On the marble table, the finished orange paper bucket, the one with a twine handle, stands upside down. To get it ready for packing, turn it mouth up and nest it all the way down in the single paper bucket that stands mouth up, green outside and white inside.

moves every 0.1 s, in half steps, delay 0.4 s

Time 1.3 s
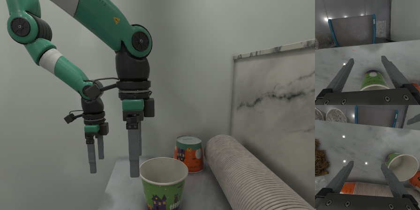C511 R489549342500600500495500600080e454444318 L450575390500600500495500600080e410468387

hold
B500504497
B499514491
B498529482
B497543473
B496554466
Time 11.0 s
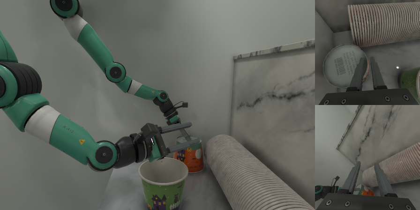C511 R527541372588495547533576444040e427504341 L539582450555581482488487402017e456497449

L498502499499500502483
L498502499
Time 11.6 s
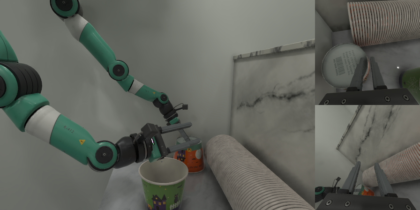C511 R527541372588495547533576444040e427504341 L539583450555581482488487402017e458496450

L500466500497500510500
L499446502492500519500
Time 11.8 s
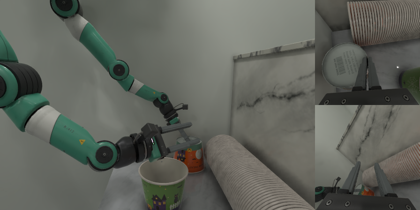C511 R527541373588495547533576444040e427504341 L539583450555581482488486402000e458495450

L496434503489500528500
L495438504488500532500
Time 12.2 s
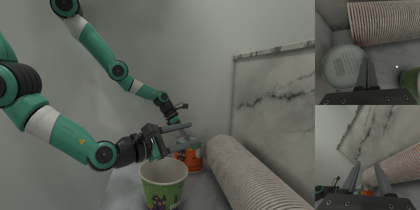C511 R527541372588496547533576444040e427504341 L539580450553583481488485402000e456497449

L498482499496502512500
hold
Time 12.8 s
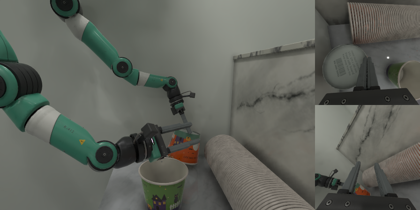C511 R527541373588495547533576444040e427504341 L539569450536590474492475403000e462492452

R487486507490496485500 L510476473483488507500
R476476510482492474497 L518454453470478514500
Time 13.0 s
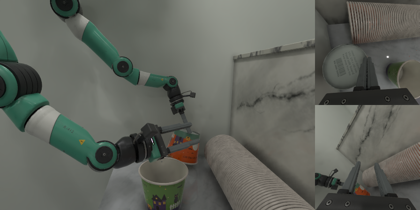C511 R527541372588495547533576444040e427504341 L538569450535590474491475403000e462492452

R466466516474488464500 L520434432458470519500
R457462518467486455500 L524416417450468526500
R449458518465486450500 L523404410446466530500
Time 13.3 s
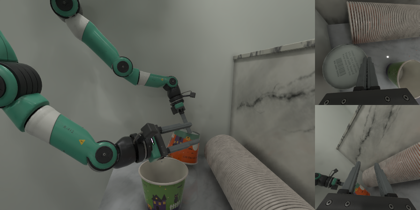C511 R527541373588495547534575444040e427504341 L539569449535590473493474404000e463491452

R444458520465488447500 L518394407444468533500
R439458522466488445500 L514386406445472536500
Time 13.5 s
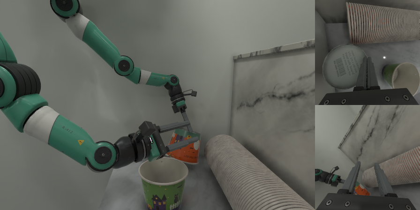C511 R525539374587491549541569441037e426505341 L540565446534588468500466406000e465490452

R432460521467490444500 L505378405444476541500
R429460519468490440497 L501370408447480544500
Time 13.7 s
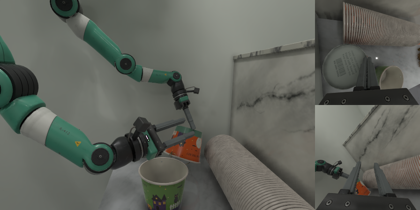C511 R521536375583485554551558436037e425505340 L542558439531585458512453412000e468487452

R424462519471490439500 L493364410450482548500
R421464517471490439500 L485360413451486549500
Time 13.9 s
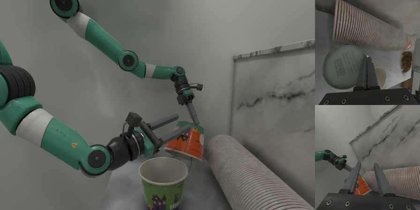C511 R517533377578479558561543433037e423506340 L544550431528581448524442423000e470484451

R419466516474492439496 L478358418455492551500
R416468514476494439500 L470356425458498553500
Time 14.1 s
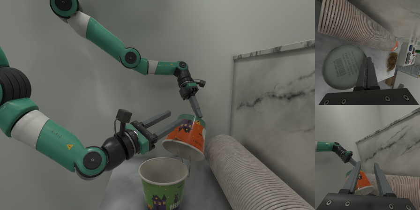C511 R511529378573473563568526432037e421507339 L544540423523575438536434434000e473480451

R418472513479494441500 L469366436464502551500
R429476510483494450500 L466382448471504546500
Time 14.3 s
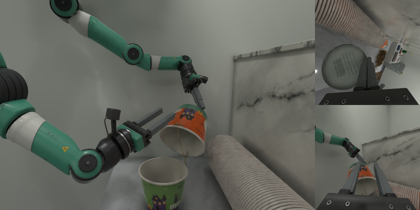C511 R505526380566467567573508432034e420507339 L544528416517568429549431446000e476477450

R447484506488496462500 L473414465480504533500
R469492504 L483450482488502518500
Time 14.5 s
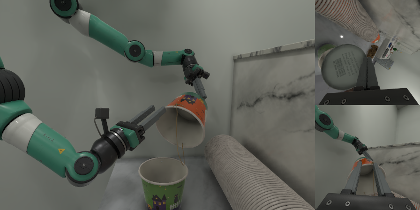C511 R499524381558461572574490434033e418507339 L542517409510560421559433456000e478473450

R486496501
L497494496
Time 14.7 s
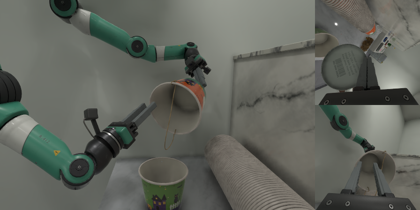C511 R492521382551457575572474436033e417508338 L540506404501553415569438462000e481469449

hold
hold
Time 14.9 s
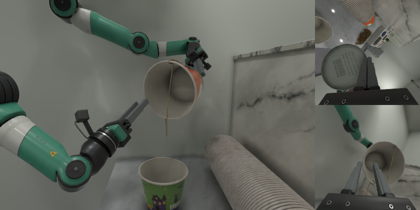C511 R488520383545454577570464438033e416508338 L537499401495548412574443465000e482467448

hold
hold
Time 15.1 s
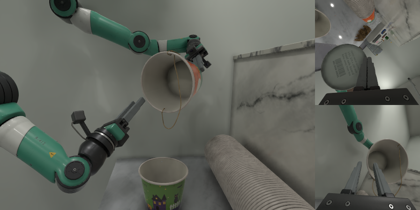C511 R487520383544454577569462438033e416508338 L537497401495547412575443465000e482468448

R505492512500500500496
R511482522500500500493
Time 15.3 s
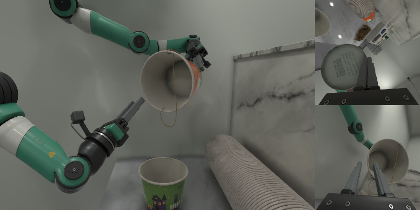C511 R487520383544454577569462438033e416508338 L537497401495546412575443466000e482468448

R520474535
R523470542501500498490
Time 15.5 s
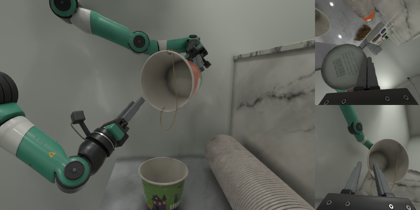C511 R487520383544454577569462438033e416508338 L537497400495546412575443466000e482468448

R521472541
R518476534500500500497
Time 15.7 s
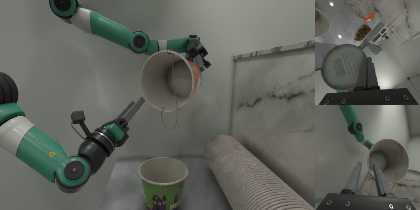C511 R487519383544454577569462438033e416508339 L537497400495546412575443466000e482468448

R514482525
R508488518500500500481
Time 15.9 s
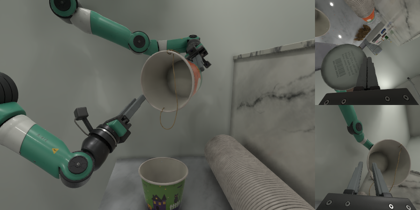C511 R489517386544454577569462438023e415508340 L537497401495546412575443466000e482468448

R505494512
hold
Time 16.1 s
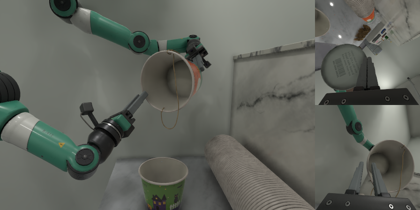C511 R490515390543453577569462438020e416508341 L537497401495546412575443466000e482468448

hold
L498502499499502502513
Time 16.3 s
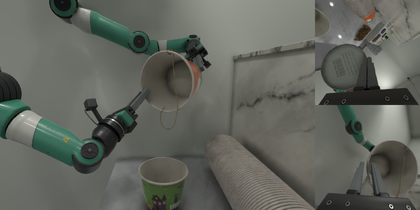C511 R492513392544454577569462438013e416508341 L537497401495546412575443466000e482468448

hold
R503498499
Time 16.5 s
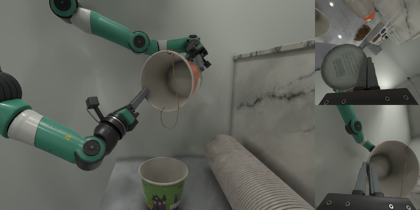C511 R492513393544453577569462438006e416508341 L537497401495546412575443466000e482467448

L498500499502500501500
L498500504
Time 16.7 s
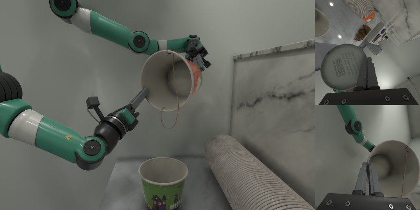C511 R492513393544453577569462438006e416508341 L537497401495546411575443466000e482467448

L499490520
R501498503500498500500 L501480541500500500504
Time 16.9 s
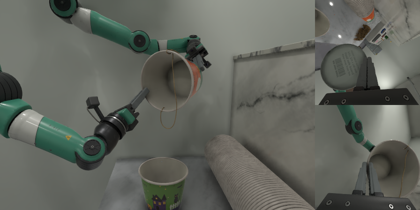C511 R492513393543454577569462438006e416508341 L537497401494546411575443466010e482466449

R491498518495490497500 L505468559
R478498533488480496500 L506466566
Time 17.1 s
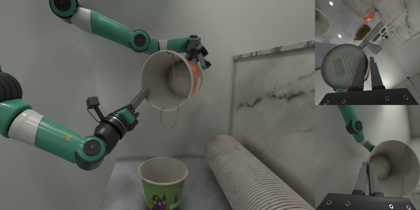C511 R492513393543453577569462438006e416508341 L537497401494546411575443466012e482467449

R462498555480466491500 L504470556
R448502568472456489500 L501478541
